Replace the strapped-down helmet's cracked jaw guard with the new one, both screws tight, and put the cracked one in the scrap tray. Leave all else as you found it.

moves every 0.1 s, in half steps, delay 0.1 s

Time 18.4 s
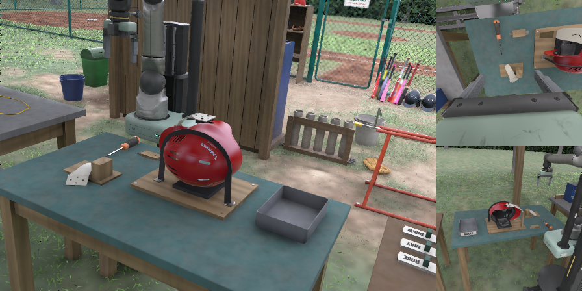C521 R418565609500600500587500451110e433508698

hold
R500496500
R500486500e500486500
R500474500e500470500
R500462500e500460500
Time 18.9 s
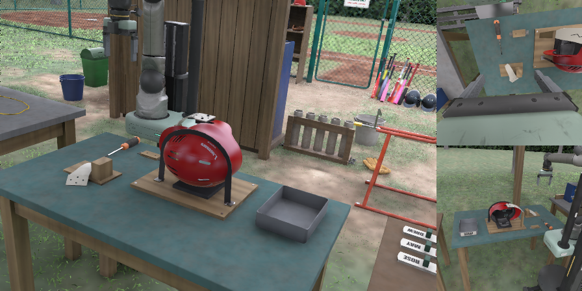C521 R418562609500600500587500451110e433507698

R500452500e500458500
R500448500e500458500
R500452500e500458500
R500458500e500458500
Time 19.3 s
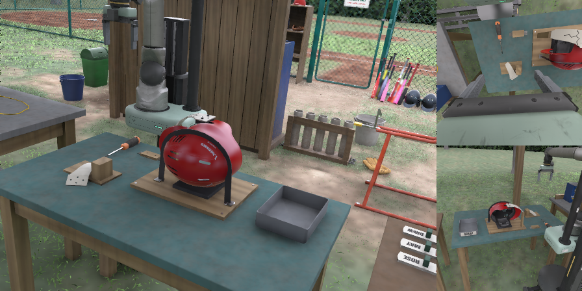C521 R418552609500600500587500451110e433498698

R500460500e500458500
R500460500e500458500
R500458500e500458500
R500458500e500458500
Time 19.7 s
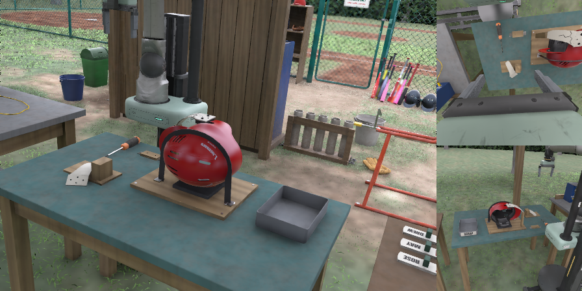C521 R418542609500600500587500451110e433489698

R500460500e500458500
R500460500e500458500
R500460500e500458500
R500468500e500458500
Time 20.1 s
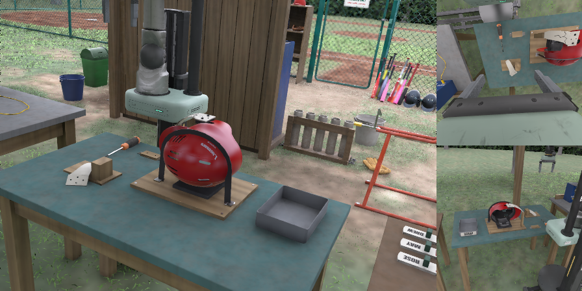C521 R418533609500600500587500451110e433479698

R500480500e500468500
hold
hold
hold
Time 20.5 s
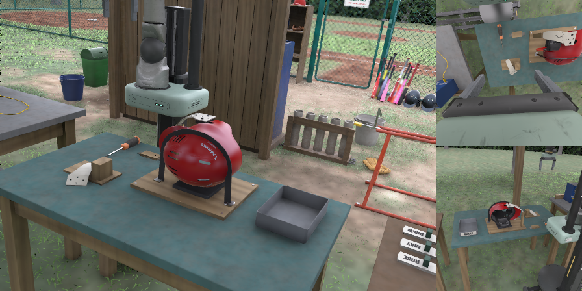C521 R418530609500600500587500451110e433473698

hold
hold
B500498500
B500491500
B500479500
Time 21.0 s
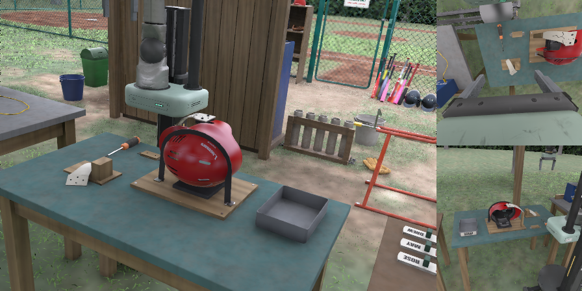C521 R418530609500600500587500451110e433473698

B500465500
B501453500
B501445500
B500441501
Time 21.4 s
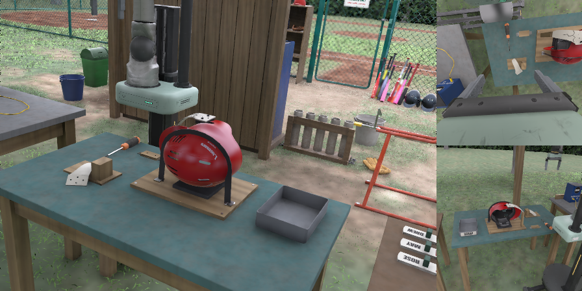C521 R403530617500600500587500451110e421473705

B500439501
B501441500
B501446500
B500454500
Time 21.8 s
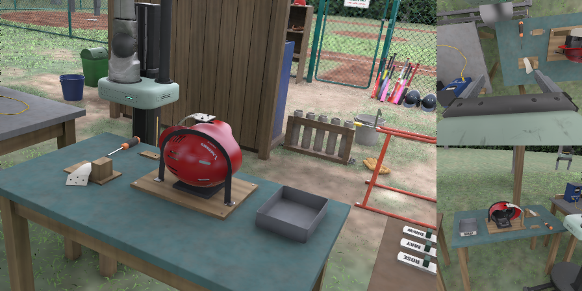C521 R379530630500600500587500451110e398473717

B500465500
B500478500
B500491500
hold
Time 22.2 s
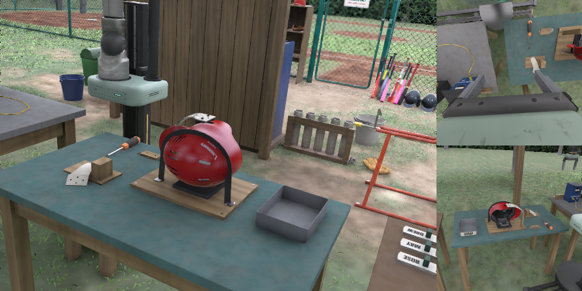C521 R368530637500600500587500451110e383473725

hold
hold
hold
hold
R510500502
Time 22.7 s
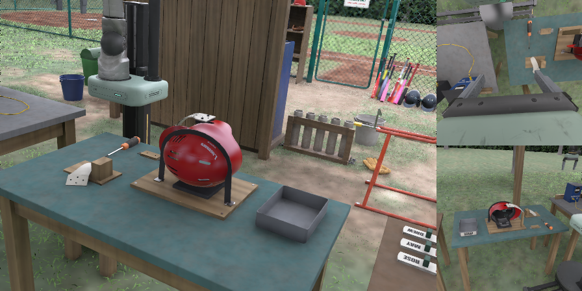C521 R368530636500600500587500451110e383473725

R519508506
R534548507
R544588509500498500460
R547606511500498500460
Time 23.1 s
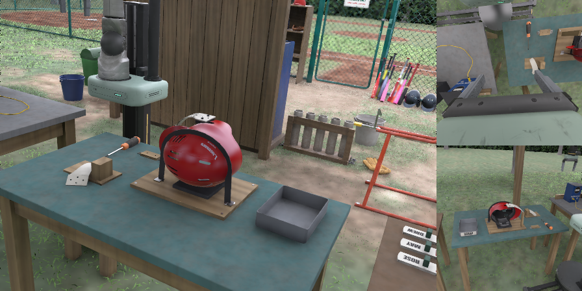C521 R372534637500600500587500451110e384473727

R547608511500500500460
R547608511500500500478
R547608511
R549606513
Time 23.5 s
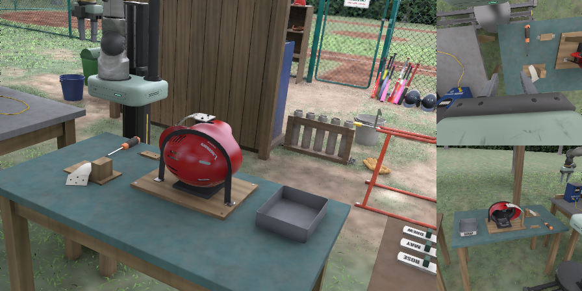C521 R383558640500600500588501452048e384473726

R549608511
R547606511
R547606511
R547606511498498499500
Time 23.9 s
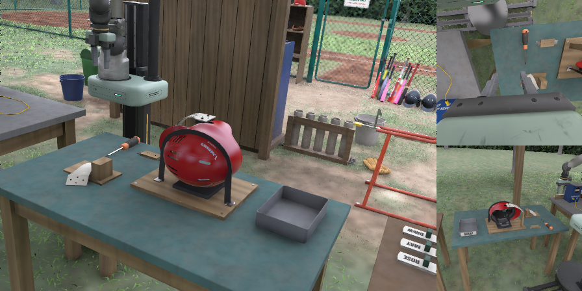C521 R394582642500600500588501452048e385474717

R547608511
R547608511
R547606511
R547606511
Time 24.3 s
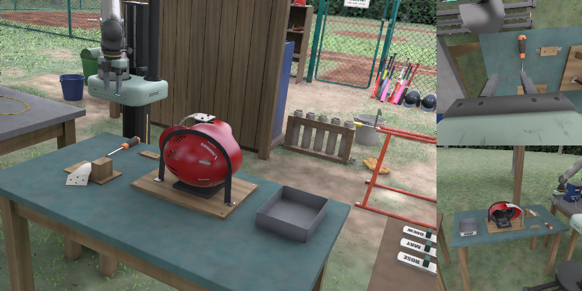C521 R404606644500600500588500453048e386478700

R547608511
R547608511501498498500
R545606512
R539594510
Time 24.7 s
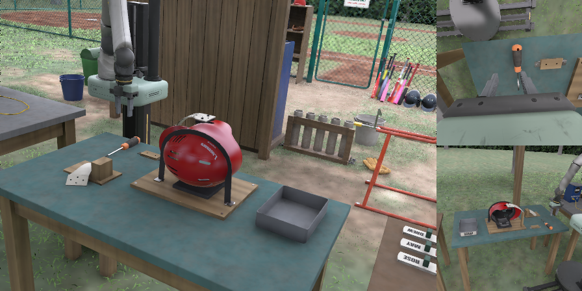C521 R415630647500600500588500453048e396489678

R534578507
R524554505
R514532503
R506514502
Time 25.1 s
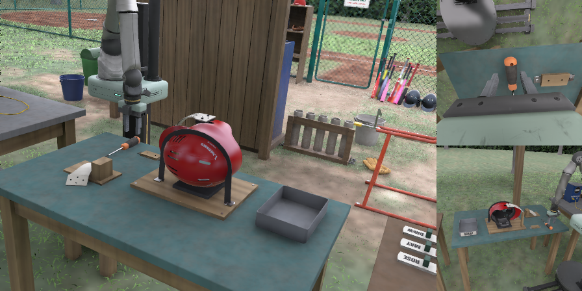C521 R422648648500600500589500454048e409501667

hold
hold
hold
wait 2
R503500499
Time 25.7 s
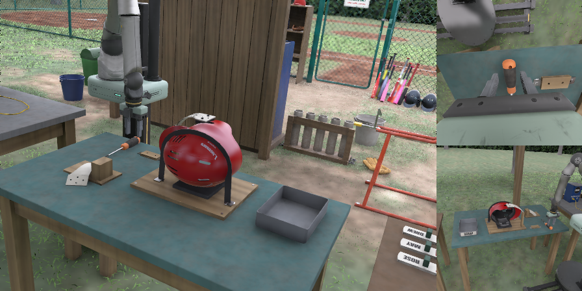C521 R422649649500600500589500453048e411503666

hold
hold
hold
R501514498
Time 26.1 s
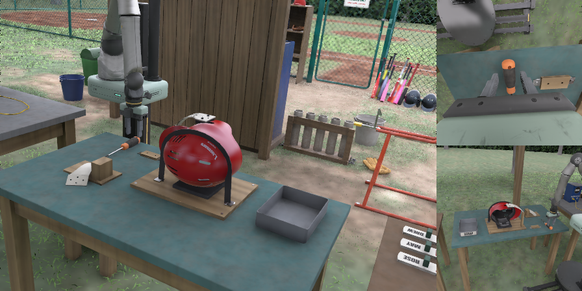C521 R423649649500600500589500453048e411503666

R501528498500498500500
R501538498
R501540498
R501534498
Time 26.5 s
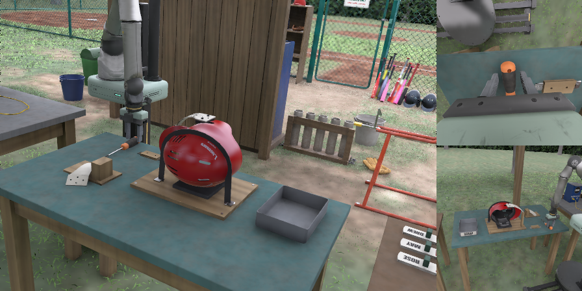C521 R423656648500600500589500454048e413507663

R500526500
R500514500
hold
R500500500
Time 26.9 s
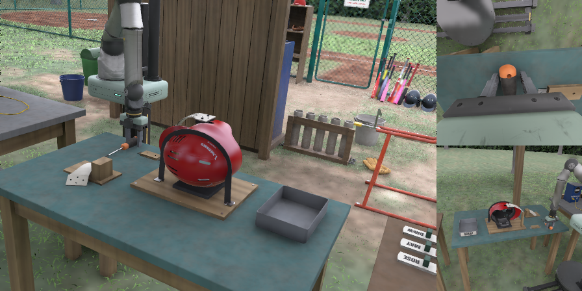C521 R423661648500600500589500454048e416512659

R500500500500500500460
R500500500500500500460
R500500500500500500466
R500500500
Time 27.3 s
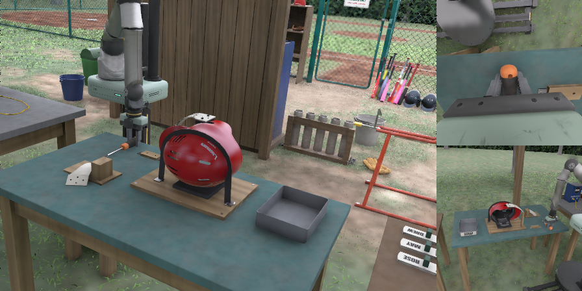C521 R423661648500600500589500454032e416512659

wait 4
R504484500506502496500
R507466499513504490500
R509444495525508482500e377472484
R512426492531512476500e352476487
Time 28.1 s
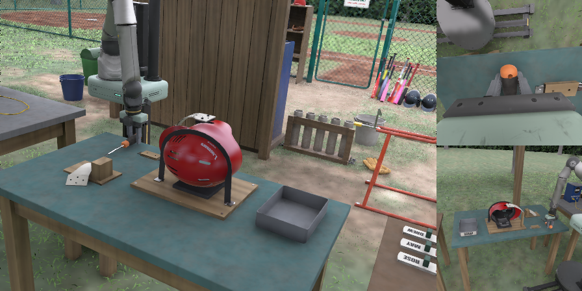C521 R424656648505600507588499452032e408510658

R512418486535514471500
R509418482536514469500
R506424479534516469500
R505428476531518467500
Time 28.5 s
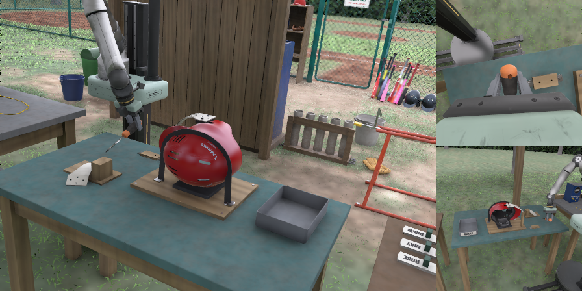C521 R426638645527591530582495442032e378507657

R502436473529520466500
R496444472528520464500
R492450471526522463500
R488456471526522463500
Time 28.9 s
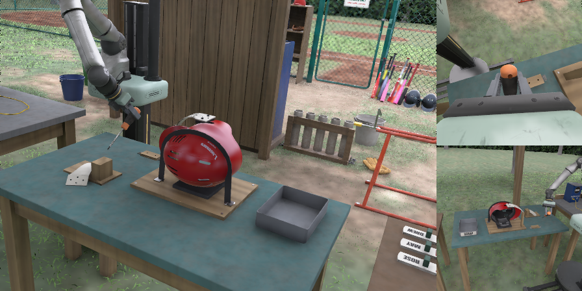C521 R426625639554573542570489429032e358512657

R483462472524522462500
R477468471524524462500
R471472471524524462500
R466476471526520463500
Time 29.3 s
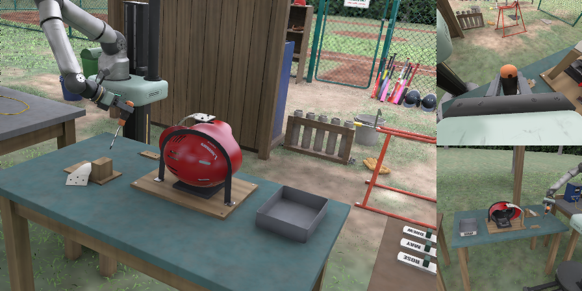C521 R422617633578546541552486416032e340523658

R462480472527518461500
R458486470527516461500
R452494470528514462500
R452500470530512463500
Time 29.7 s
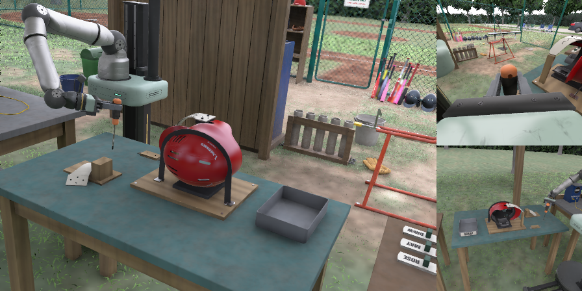C521 R413613626592513536537491408032e326539659

R459508475524508467500e469594502
R466514482519504473500
R480518490510502485500
R495518496504502495500
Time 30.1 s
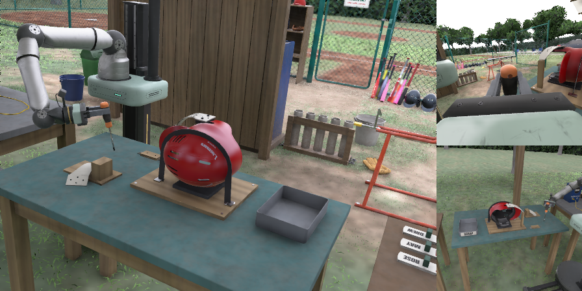C521 R405615621594486531531499405032e319558660

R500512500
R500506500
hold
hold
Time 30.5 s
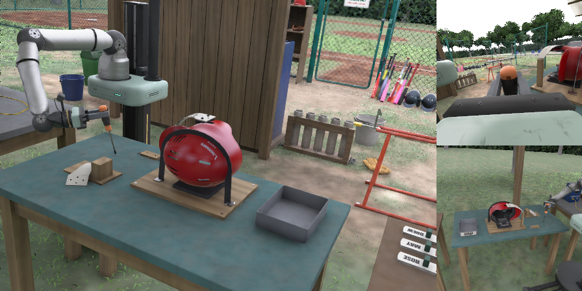C521 R404617621594485530530500405031e319562660

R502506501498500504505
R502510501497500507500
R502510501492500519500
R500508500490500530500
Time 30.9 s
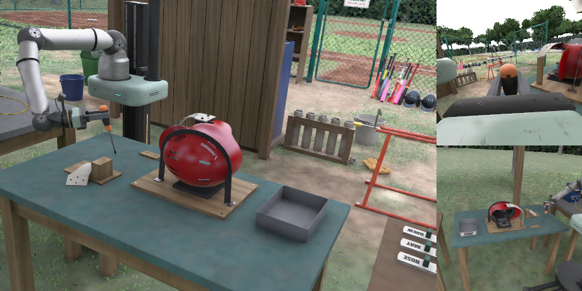C521 R405619621595489530530500405031e320561659

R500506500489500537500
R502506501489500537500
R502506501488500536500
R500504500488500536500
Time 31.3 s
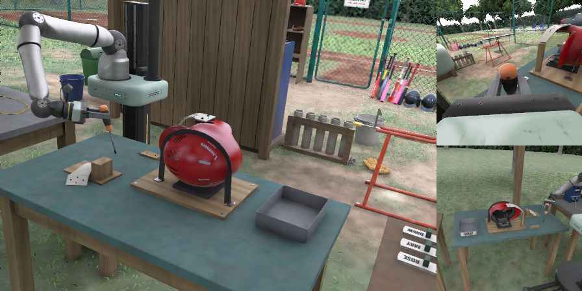C521 R405620621594517530530500405031e323546660

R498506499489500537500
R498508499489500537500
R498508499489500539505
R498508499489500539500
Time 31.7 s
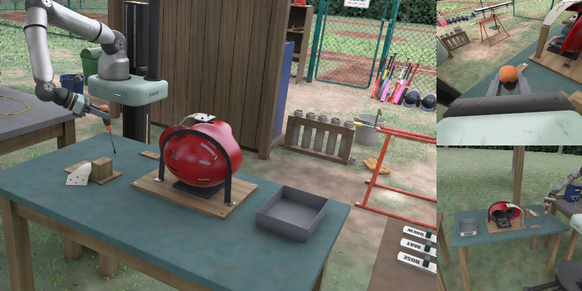C521 R404621621585545527530500405032e329530661

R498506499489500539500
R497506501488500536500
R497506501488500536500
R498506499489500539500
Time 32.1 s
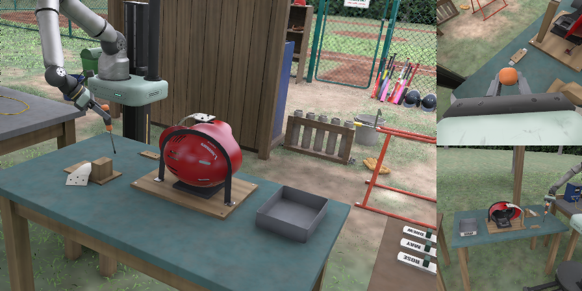C521 R404622621570569521530499405032e340515663

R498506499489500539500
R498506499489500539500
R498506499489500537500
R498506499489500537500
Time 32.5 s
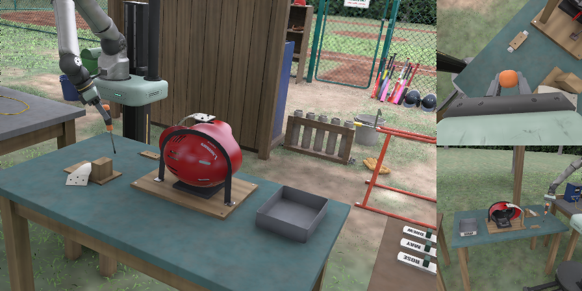C521 R403623620547587515530500405032e355503666

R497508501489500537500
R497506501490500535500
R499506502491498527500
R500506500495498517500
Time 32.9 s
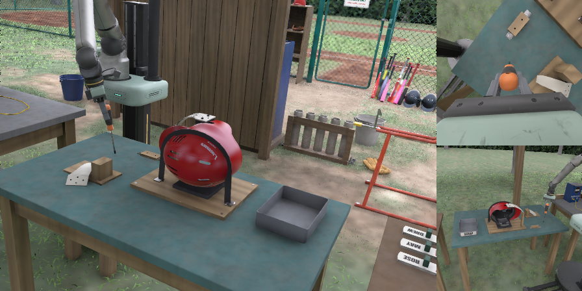C521 R402623620524597507530499405032e371495669

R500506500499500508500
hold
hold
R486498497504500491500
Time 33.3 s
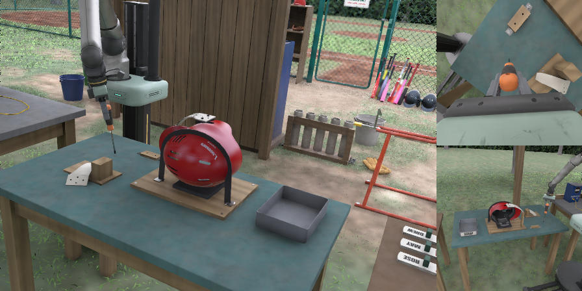C521 R402623620519598506531499405031e376494670

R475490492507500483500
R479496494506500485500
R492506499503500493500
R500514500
